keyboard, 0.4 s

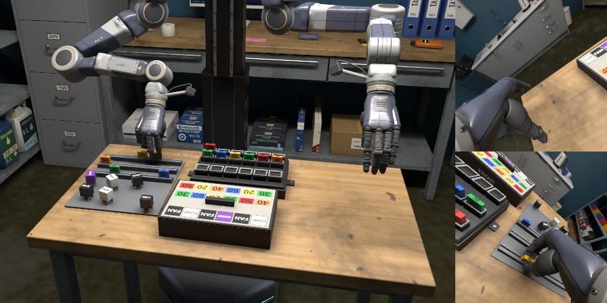R -206 645 1228, 0 100 0, -16 0 -99, 6, tips 15 34 125, 24 55 126, 6 55 126, -10 40 65, -21 39 59. L 318 495 935, -1 100 1, 17 0 99, 96, tips 15 12 123, 21 -106 124, 4 -106 125, -13 -107 122, -28 -104 102. Base. Camera 1566, 0 46 89, 100 0 0

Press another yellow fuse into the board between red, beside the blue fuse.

R> x6 thumb 3 20 -8 index -1 -10 -4 middle -1 -9 -6 ring 0 1 -5 little 1 2 -3
